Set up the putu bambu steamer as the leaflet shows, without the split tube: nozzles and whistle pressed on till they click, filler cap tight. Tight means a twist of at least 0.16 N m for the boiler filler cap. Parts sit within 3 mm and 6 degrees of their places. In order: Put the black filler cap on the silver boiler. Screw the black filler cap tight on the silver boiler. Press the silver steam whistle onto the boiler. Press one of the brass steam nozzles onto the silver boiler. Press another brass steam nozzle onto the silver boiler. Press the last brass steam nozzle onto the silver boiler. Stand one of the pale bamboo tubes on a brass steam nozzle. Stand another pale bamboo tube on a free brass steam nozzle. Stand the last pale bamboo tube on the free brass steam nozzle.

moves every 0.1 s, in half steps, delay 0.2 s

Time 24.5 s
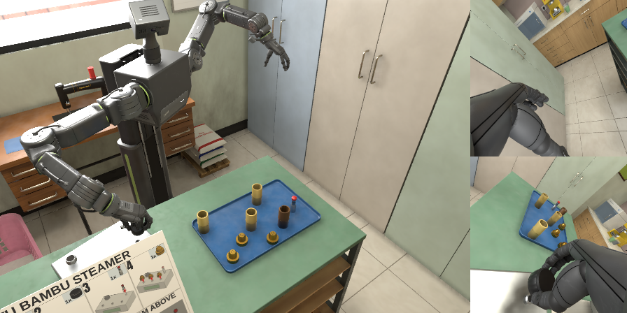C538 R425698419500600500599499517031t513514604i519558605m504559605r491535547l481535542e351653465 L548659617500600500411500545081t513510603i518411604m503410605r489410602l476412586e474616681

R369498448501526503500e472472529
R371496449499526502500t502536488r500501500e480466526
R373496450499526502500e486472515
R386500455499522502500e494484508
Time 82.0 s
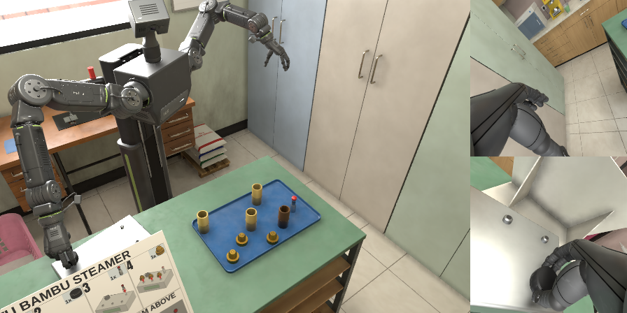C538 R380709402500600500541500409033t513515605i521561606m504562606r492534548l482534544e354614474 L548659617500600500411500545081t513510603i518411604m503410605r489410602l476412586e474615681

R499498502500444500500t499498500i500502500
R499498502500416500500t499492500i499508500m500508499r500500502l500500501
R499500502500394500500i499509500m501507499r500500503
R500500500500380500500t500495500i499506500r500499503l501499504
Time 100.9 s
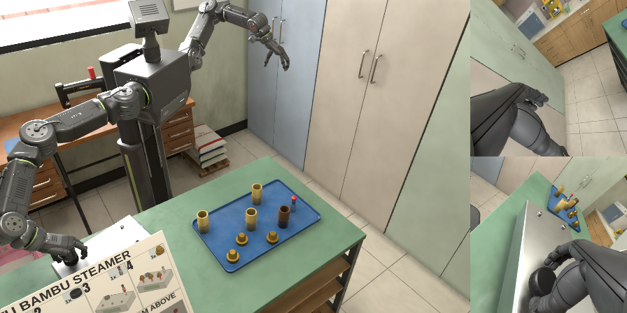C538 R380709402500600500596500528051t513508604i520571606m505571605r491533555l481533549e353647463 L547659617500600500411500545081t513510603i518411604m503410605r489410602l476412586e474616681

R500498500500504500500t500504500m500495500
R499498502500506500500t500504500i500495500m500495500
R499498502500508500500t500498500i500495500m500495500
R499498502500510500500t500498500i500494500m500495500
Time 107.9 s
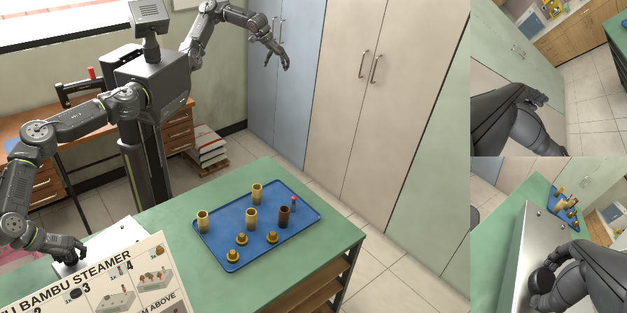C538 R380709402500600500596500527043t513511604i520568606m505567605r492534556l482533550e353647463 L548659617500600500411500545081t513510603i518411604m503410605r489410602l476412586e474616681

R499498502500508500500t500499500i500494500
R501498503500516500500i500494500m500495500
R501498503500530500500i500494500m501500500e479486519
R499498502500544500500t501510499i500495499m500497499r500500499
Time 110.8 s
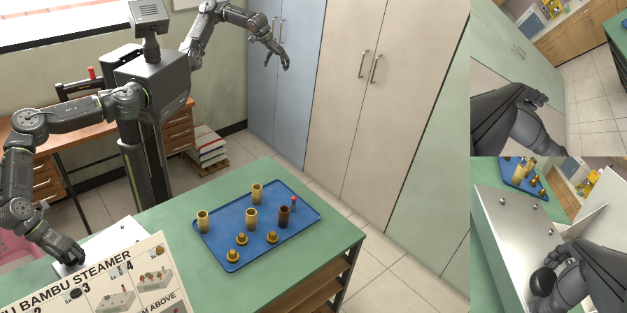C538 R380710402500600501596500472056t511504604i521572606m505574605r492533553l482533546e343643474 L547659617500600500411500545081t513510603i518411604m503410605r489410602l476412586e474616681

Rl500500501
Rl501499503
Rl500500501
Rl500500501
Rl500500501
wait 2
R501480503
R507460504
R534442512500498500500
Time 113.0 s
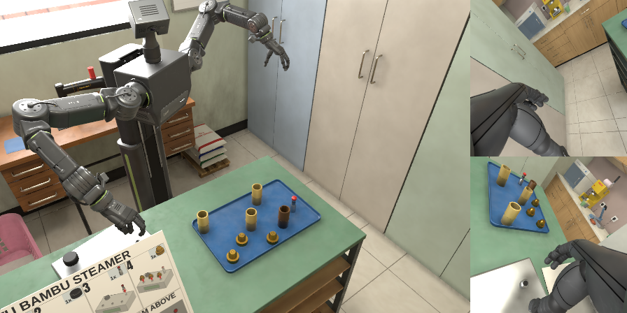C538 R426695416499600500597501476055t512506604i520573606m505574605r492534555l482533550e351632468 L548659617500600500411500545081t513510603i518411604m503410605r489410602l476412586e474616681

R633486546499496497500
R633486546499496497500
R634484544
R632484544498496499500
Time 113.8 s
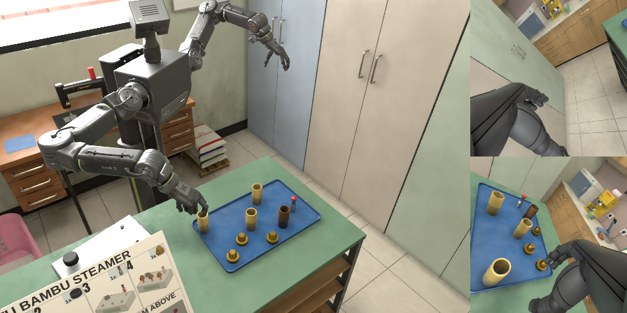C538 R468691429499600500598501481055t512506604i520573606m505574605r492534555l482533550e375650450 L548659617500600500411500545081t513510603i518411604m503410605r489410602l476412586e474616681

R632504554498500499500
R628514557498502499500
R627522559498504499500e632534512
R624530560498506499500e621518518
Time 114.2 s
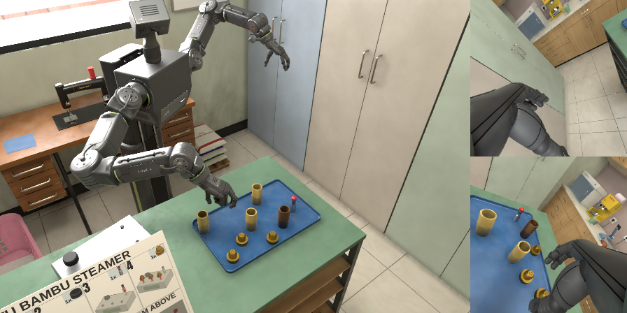C538 R492691438500600501598501482055t512506604i520573606m505574605r492534555l482533550e397664446 L548659617500600500411500545081t513510603i518411604m503410605r489410602l476412586e474616681

R622534561498506499500e620512524
R622534561498508499500
R622536561498508499500
R622536561498508499500
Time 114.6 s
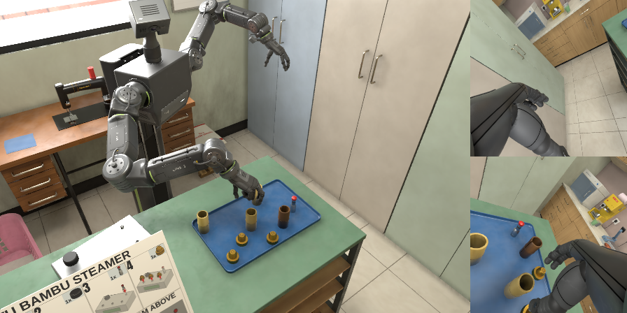C538 R513695447499600501598501479055t512506604i520573606m505574605r492534555l482533550e418669449 L548659617500600500411500545081t513510603i518411604m503410605r489410602l476412586e474616681

R620536560499506497500
R618536559499506497500
R611536555497506496500
R591534545496506498500
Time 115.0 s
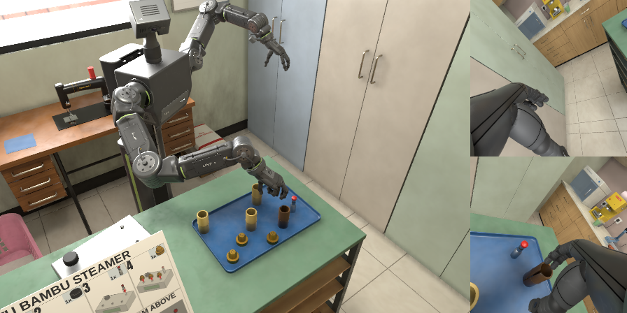C538 R533701456499600501597501475055t512506604i520573606m505574605r492534555l482533550e438672456 L548659617500600500411500545081t513510603i518411604m503410605r489410602l476412586e474616681

R566530533
R538520517
hold
hold
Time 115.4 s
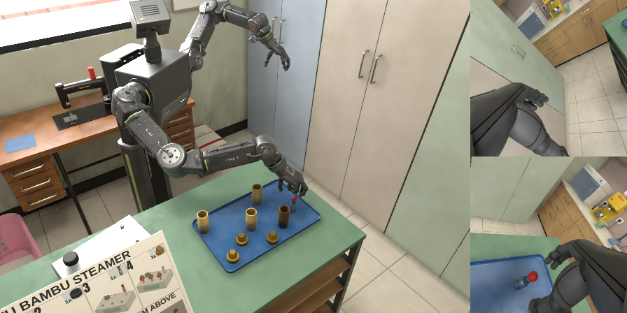C538 R550706464499600500596501471055t512506604i520573606m505574605r492534555l482533550e453672467 L548659617500600500411500545081t513510603i518411604m503410605r489410602l476412586e474616681

hold
hold
hold
hold
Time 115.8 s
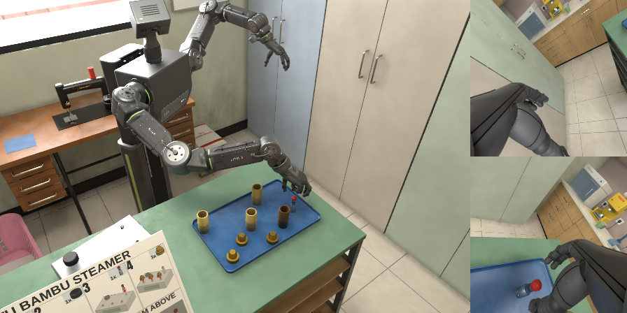C538 R552708465499600500596500471055t512506604i520573606m505574605r492534555l482533550e455672469 L548659617500600500411500545081t513510603i518411604m503410605r489410602l476412586e474616681

hold
R495500497
hold
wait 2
R496498498
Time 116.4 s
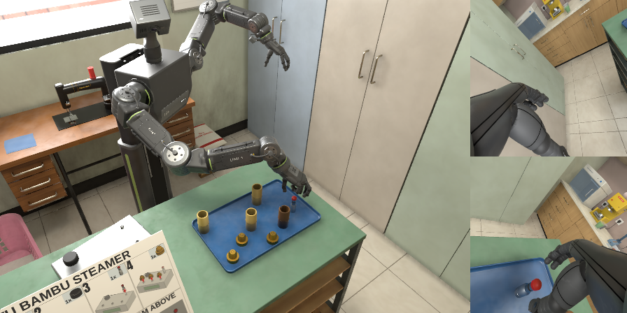C538 R552708465500600499596500471055t512506604i520573606m505574605r492534555l482533550e455672469 L548659617500600500411500545081t513510603i518411604m503410605r489410602l476412586e474616681

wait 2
R498512499t500506500i500496500m500495500
R499526497
R499546497i500496500m500495500
R499558497501500498500t500503500i500495500m500496500
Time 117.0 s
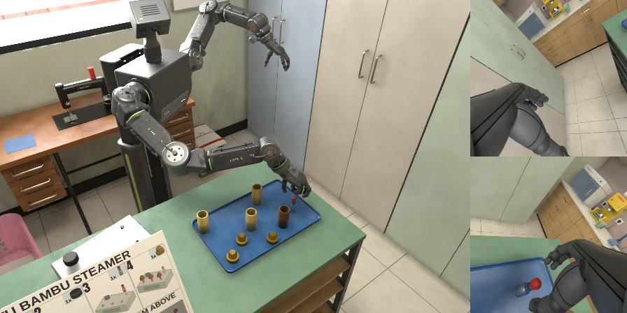C538 R552709465499600499596500471050t512508604i520571606m505571605r492534555l482533550e455672469 L548659617500600500411500545081t513510603i518411604m503410605r489410602l476412586e474616681

R498562499t501508499m500496499
R498560499t500501500i500498500m500498500
R497552501t501507499i499496499m500496499
R496540500t500497501i499500500m500500501
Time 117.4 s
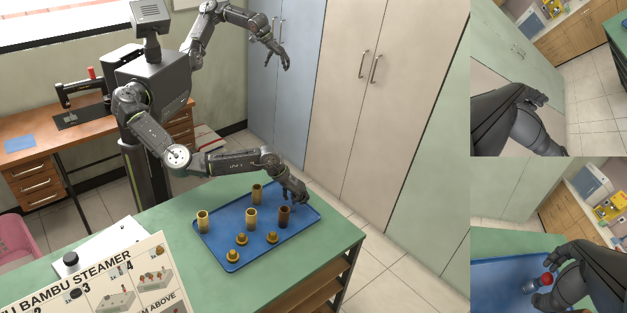C538 R552717464500600500596500471041t512513604i520567606m505567605r492534555l482533550e455676471 L548659617500600500411500545081t513510603i518411604m503410605r489410602l476412586e474616681

R496526500m500501500
Ri500502500
Rm500501500
hold
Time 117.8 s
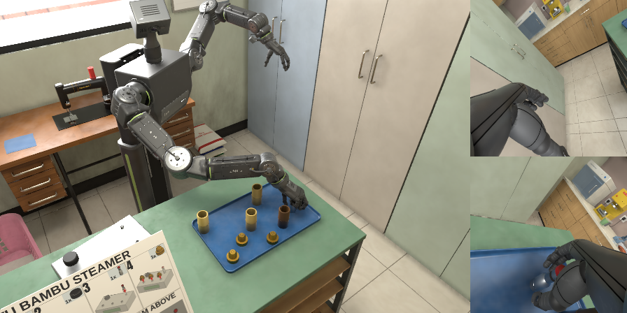C538 R552724464500600500596500471039t513513605i519566605m505566605r492534555l482533550e455679472 L548659617500600500411500545081t513510603i518411604m503410605r489410602l476412586e474616681

hold
Rt500506500i500495500m500495500
hold
Rm500495500
Rt500505500i500496500m500495500
Rt500505500i500496500m500495500
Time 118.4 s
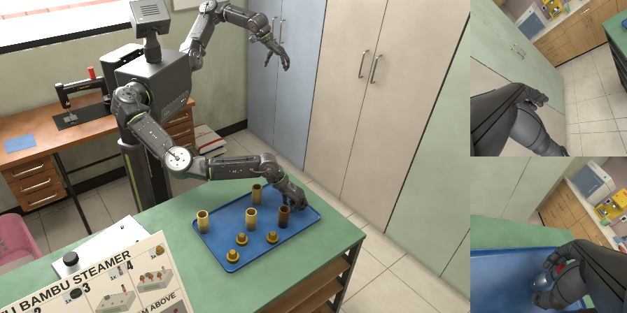C538 R552725464500600500596500471034t513516605i520563605m505563605r492534555l482533550e455679472 L548659617500600500411500545081t513510603i518411604m503410605r489410602l476412586e474616681

Rt500505500i500496500m500495500
Rt500505500i500496500m500495500
Rt500505500i500496500m500495500
Rt500505500i500496500m500495500
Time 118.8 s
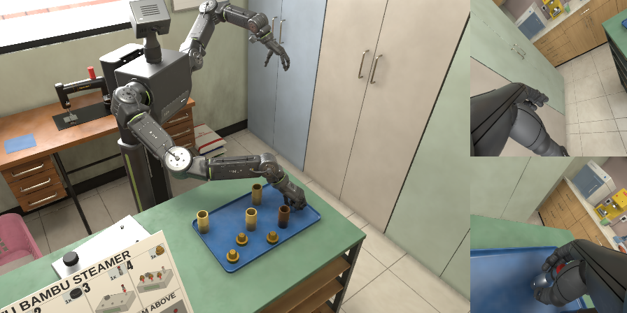C538 R552725464500600500596500471023t513522605i519558605m505557605r492534555l482533550e454679472 L548659617500600500411500545081t513510603i518411604m503410605r489410602l476412586e474616681

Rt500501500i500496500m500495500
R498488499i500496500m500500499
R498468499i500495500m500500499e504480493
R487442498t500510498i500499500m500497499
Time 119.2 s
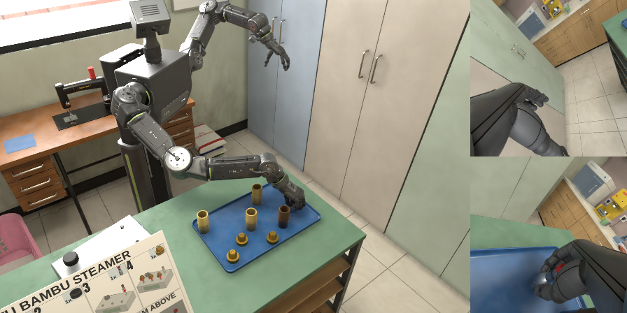C538 R552725464500600500596500471016t513524605i520554605m505553606r492534555l482533550e454679472 L548659617500600500411500545081t513510603i518411604m503410605r489410602l476412586e474616681

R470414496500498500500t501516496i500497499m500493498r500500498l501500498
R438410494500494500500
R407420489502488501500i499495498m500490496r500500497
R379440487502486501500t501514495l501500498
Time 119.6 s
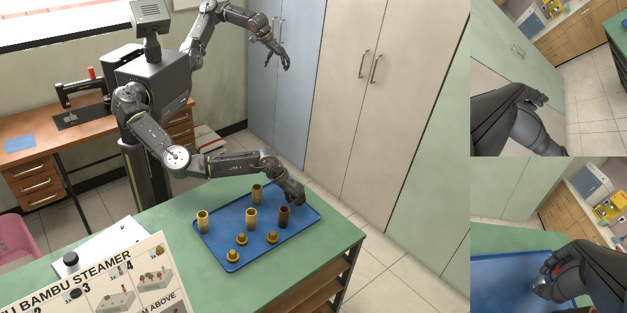C538 R551718464500600500596500471014t513526605i520552606m505554606r492534555l482533550e453676469 L548659617500600500411500545081t513510603i518411604m503410605r489410602l476412586e474616681

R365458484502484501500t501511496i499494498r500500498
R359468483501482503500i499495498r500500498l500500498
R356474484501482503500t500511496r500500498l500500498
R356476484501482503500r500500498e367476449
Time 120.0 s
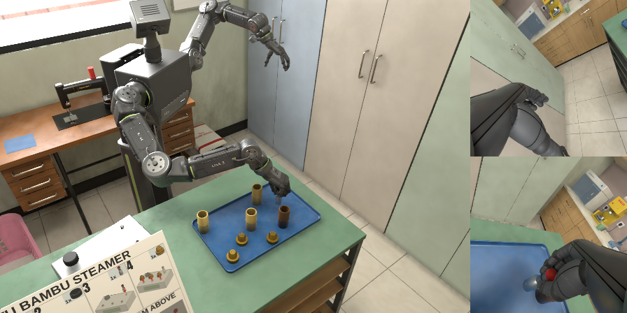C538 R535706463501600499597499478006t514531604i520551605m506550605r492534552l483533547e438675458 L548659617500600500411500545081t513510603i518411604m503410605r489410602l476412586e474616681

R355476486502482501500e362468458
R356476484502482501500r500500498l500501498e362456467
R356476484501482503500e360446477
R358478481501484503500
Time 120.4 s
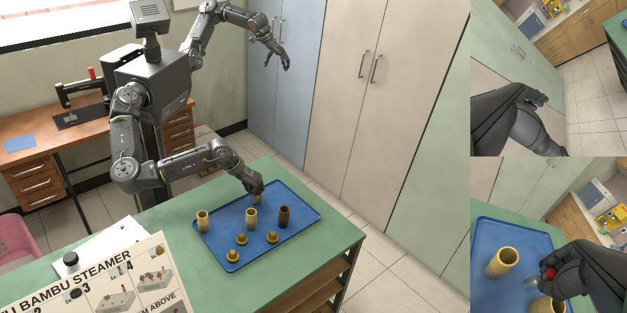C538 R512702460501600499599499487006t514532604i520551605m506550605r492533550l482533545e416673449 L548659617500600500411500545081t513510603i518411604m503410605r489410602l476412586e474616681

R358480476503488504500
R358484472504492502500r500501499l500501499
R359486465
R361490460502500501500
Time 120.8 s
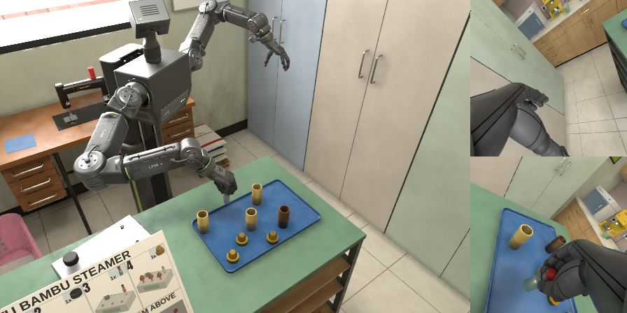C538 R490699457501600499600499496006t514532604i520551605m506550605r492533549l482534544e393663446 L548659617500600500411500545081t513510603i518411604m503410605r489410602l476412586e474616681

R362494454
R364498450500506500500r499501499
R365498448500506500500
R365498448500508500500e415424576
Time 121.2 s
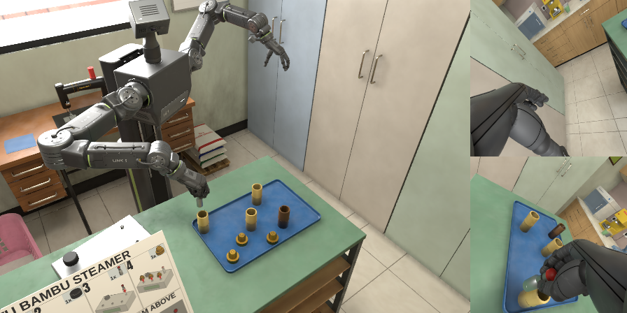C538 R470697452500600500600500498006t514532604i520551605m506550605r492534548l482535543e370645452 L548659617500600500411500545081t513510603i518411604m503410605r489410602l476412586e474616681

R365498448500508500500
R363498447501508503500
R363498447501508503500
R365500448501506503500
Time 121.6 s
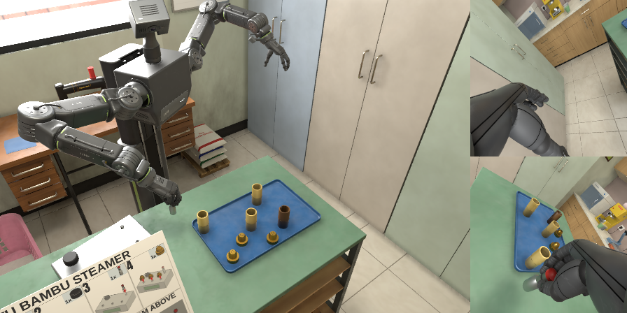C538 R446697443501600500600499494006t514532604i520551605m506550605r491535547l482535543e355630464 L548659617500600500411500545081t513510603i518411604m503410605r489410602l476412586e474616681

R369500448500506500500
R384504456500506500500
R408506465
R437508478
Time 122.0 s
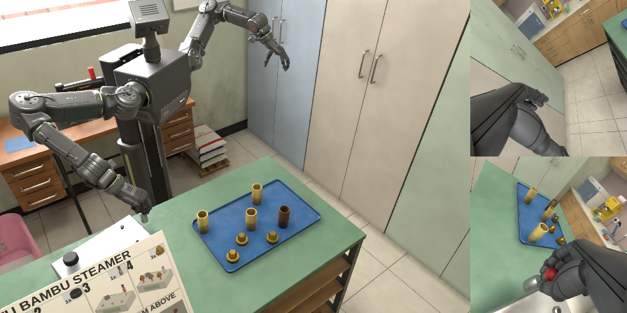C538 R424697435500600500599500490006t514532604i520551605m506550605r491535547l482535543e345629476 L548659617500600500411500545081t513510603i518411604m503410605r489410602l476412586e474616681

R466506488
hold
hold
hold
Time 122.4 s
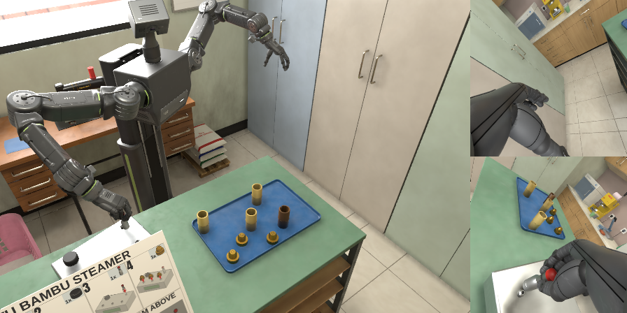C538 R412698430501600500599499488006t514532604i520551605m506550605r491535547l482535543e340631481 L547659617500600500411500545081t513510603i518411604m503410605r489410602l476412586e474616681

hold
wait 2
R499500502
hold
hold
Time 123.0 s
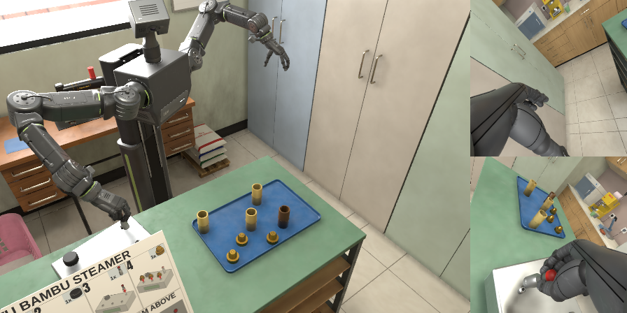C538 R411699430500600500599500488006t514531604i520551605m506550605r491535547l482535543e340631481 L548659617500600500411500545081t513510603i518411604m503410605r489410602l476412586e474616681

R490510506t500516493i499493498m499491496r500501500
R481520511t500518492i499492497
R481528511
R484532510
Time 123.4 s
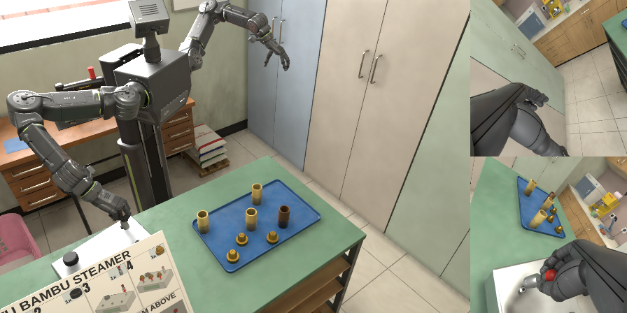C538 R411699430500600500599500488006t514532604i520551605m506550605r491535547l482535543e340631481 L548659617500600500411500545081t513510603i518411604m503410605r489410602l476412586e474616681

R490532506
R492536503501500503500
R494538499t501516493
R495542497
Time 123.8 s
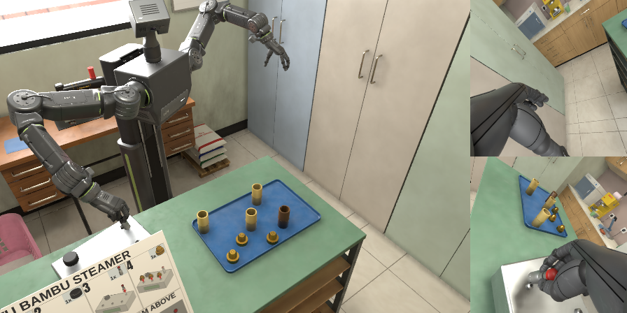C538 R409702432501600499599499488004t514534603i521553604m504548604r491536547l482535543e339632483 L548659618500600500411500545081t513510603i518411604m503410605r489410602l476412586e474616681

R493546496t501513494m500495498
R492540494t501507497i496486497m500500501
Rt501508497i495485497m500500501
hold
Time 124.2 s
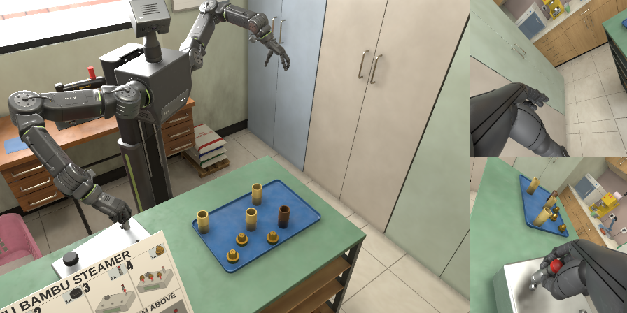C538 R410704432501600500599499488000t514540601i523558605m504542600r491536547l482535543e339633482 L548659618500600500411500545081t513510603i518411604m503410605r489410602l476412586e474616681

R490534497t501509496i495483496m501500501
hold
Rm501499501
hold
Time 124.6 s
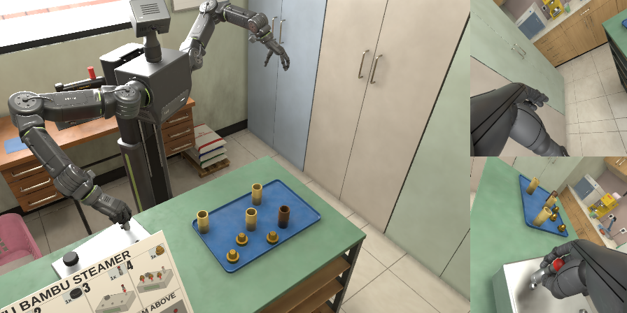C538 R410704432502600499599498488000t514541600i524560606m504542600r491536547l482535543e339634482 L548659618500600500411500545081t513510603i518411604m503410605r489410602l476412586e474616681

R491528500
R496516500
R497504501
R500494500
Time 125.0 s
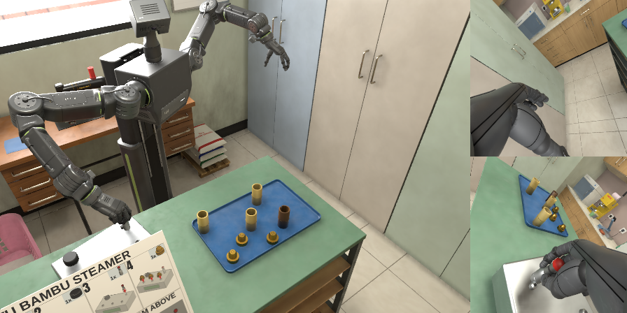C538 R410704432502600500599498488000t514541600i524560606m504542600r491536547l482535543e339634482 L548659618500600500411500545081t513510603i518411604m503410605r489410602l476412586e474616681

R497482501
R493472501t501510495i494482496m500498500
R485468504
R477474506t500506498i496487497m500502502
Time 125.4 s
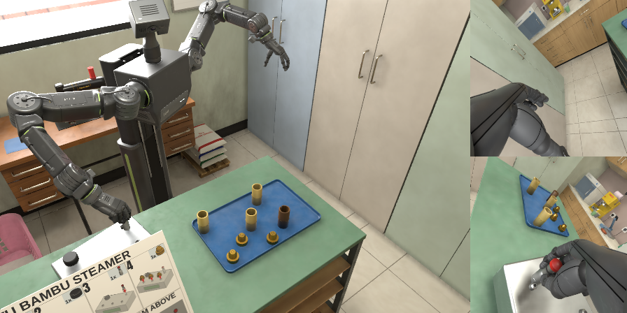C538 R410703432500600500599500488000t514540601i524558606m505541601r491536547l482535543e339633482 L548659617500600500411500545081t513510603i518411604m503410605r489410602l476412586e474616681

R477484506
Rt500507497
hold
hold
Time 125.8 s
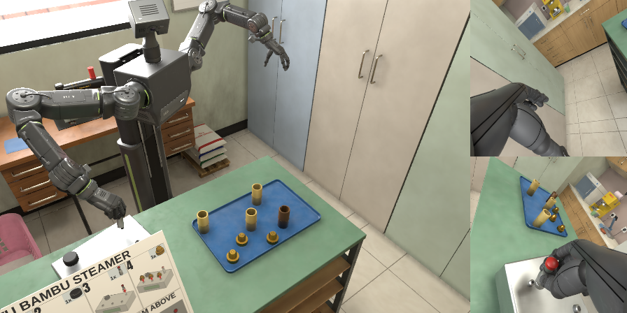C538 R407699433500600500599500488000t514539602i522557606m504540601r491536547l482535543e338631485 L547659617500600500411500545081t513510603i518411604m503410605r489410602l476412586e474616681

R498500499
hold
hold
R500500500507500499500
R499498497514500498500
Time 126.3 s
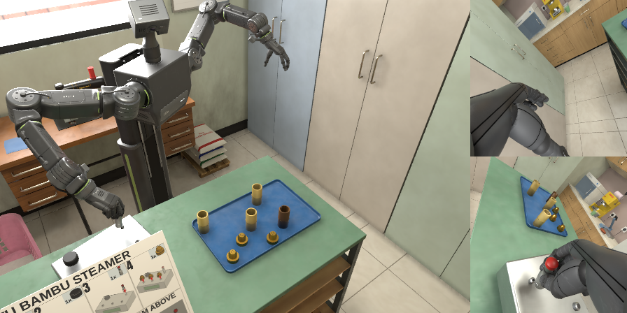C538 R406699433499600500599501488000t514539602i522557606m504540601r491536547l482535543e337631486 L548659617500600500411500545081t513510603i518411604m503410605r489410602l476412586e474616681

R500498496521500497500
R500498496524500496500
R500500496527500495500
R500500496527500495500
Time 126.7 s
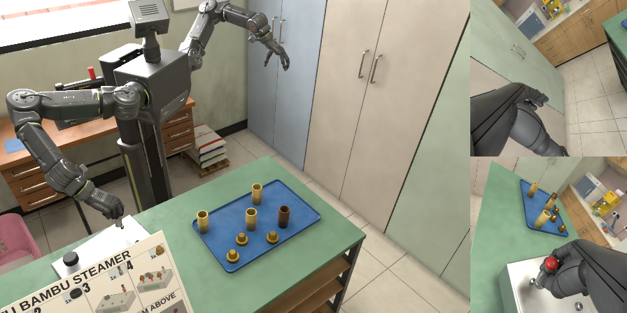C538 R406699433500600506599500488000t514539602i522557606m504540601r491536547l482535543e338632484 L548659617500600500411500545081t513510603i518411604m503410605r489410602l476412586e474616681

R500500496529500496500
R500500496528500498500
R500500496526500497500
R502500496521500497500
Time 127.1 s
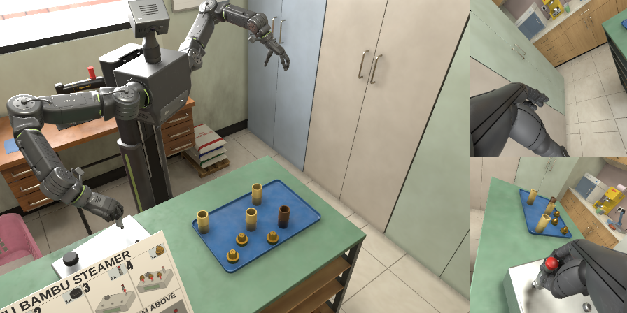C538 R406699432503598521599500488000t514539602i522557606m504540601r491536547l482535543e340635480 L548659617500600500411500545081t513510603i518411604m503410605r489410602l476412586e474616681

R501500498514500498500
hold
Rt499507496m501504502
hold
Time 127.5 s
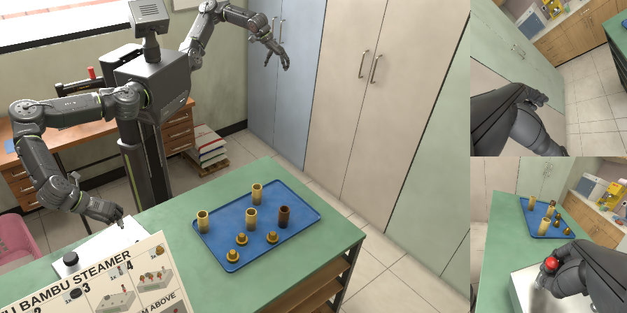C538 R406699432504594534599500488000t514539602i522557606m504540601r491536547l482535543e342637476 L548659617500600500411500545081t513510603i518411604m503410605r489410602l476412586e474616681

hold
R500504500
R500508500
R500512500
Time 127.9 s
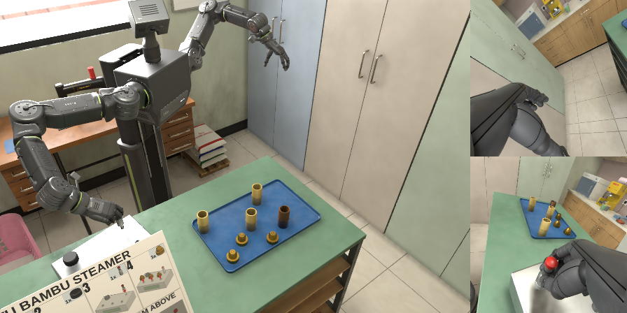C538 R406699432504594535599500488000t514539601i522557606m505540601r491536547l482535543e343637476 L548659617500600500411500545081t513510603i518411604m503410605r489410602l476412586e474616681

R499514502
R499514502
R499514502
hold
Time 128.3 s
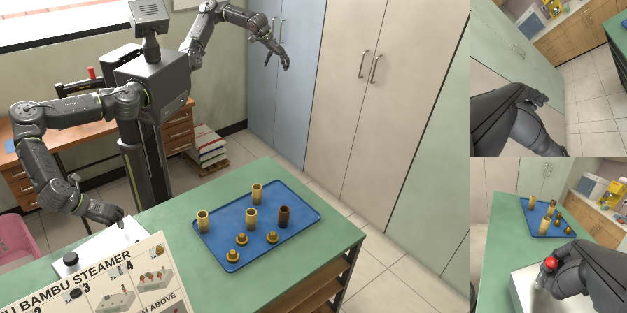C538 R406700432504594535599500488000t514539601i522557606m505540601r491536547l482535543e343637475 L548659617500600500411500545081t513510603i518411604m503410605r489410602l476412586e474616681

Rt498507497i497488497m500504503
hold
hold
hold
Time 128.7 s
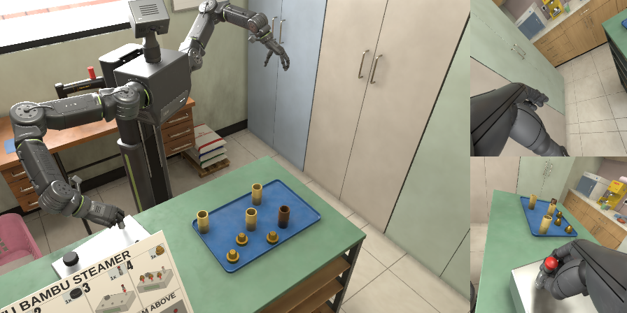C538 R406702432504594535599500488000t514539601i522557606m505540601r491536547l482535543e343638475 L548659617500600500411500545081t513510603i518411604m503410605r489410602l476412586e474616681

R499504502
R499508502
R500512500
R500514500
